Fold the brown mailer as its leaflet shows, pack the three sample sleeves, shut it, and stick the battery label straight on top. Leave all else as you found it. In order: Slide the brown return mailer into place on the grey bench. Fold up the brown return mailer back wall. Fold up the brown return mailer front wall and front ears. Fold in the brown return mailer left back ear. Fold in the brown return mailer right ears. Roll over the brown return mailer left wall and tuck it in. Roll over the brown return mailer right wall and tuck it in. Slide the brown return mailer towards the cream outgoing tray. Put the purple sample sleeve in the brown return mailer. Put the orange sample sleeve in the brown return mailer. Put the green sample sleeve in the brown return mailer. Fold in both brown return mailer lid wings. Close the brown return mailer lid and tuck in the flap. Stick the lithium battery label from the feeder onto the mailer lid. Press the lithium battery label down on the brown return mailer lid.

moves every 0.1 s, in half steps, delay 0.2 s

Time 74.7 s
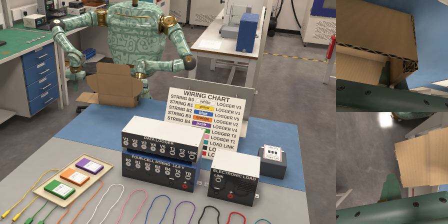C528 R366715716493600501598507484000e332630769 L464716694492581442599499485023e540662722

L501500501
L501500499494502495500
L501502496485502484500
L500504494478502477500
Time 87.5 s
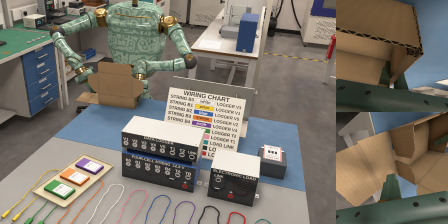C528 R393713709549581467581444484000e327639780 L464716690490581443598499482009e541659720

R451502515520494535500
R451506515520494535500
R451508515518496533500
R452512513518496533500
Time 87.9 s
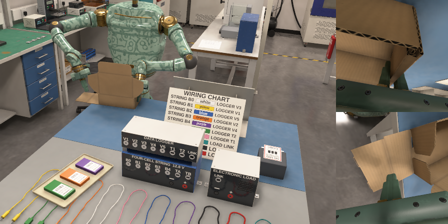C528 R381713712526595483594471482000e328633775 L464716690490581443598499482009e541659720

R452514513518498536500
R452516513518498536500
R457514512517498532500
R473508508511500521500
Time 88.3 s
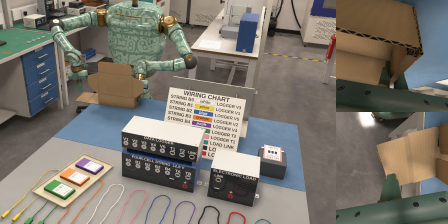C528 R372716714505600495598494481000e331630769 L464716690490581443598499482009e541659720

R490502505505500510500
hold
hold
R500518500
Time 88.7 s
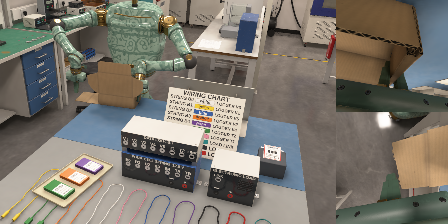C528 R368717716493600501598507482000e334629767 L464716690490581443598499482009e541659720

R500536500
R504542501
R506532500
R514516499
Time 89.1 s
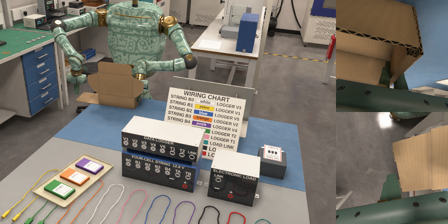C528 R368723715493600502598507482000e335633766 L464716690490581443598499482009e541659720

R518504498
R515498498
hold
R508492500498500493500
